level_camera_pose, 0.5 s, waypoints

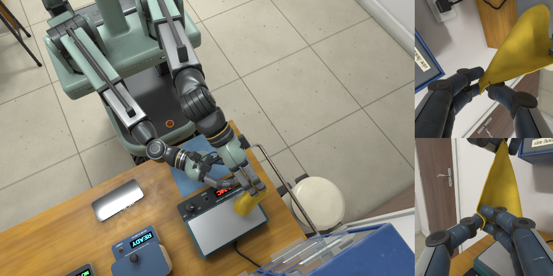R 76 776 199, 93 -9 -37, -37 -7 -93, 0, tips 0 -8 146, 12 3 148, -12 2 147. L 113 674 155, 56 61 -57, -3 69 72, 0, tips 0 4 147, 12 -8 148, -12 -5 147. Camera 1720, -1 92 38, 100 1 0
R519694300593491463463493407000t500500500i500500500m500500500 L528669289556561443497569572000t500500500i500500500m500500500

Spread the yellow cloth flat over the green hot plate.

R513692288593499463466457416000t500513494i500488494m500490495 L531669283547553429498581559000t500486492i500512495m500510496
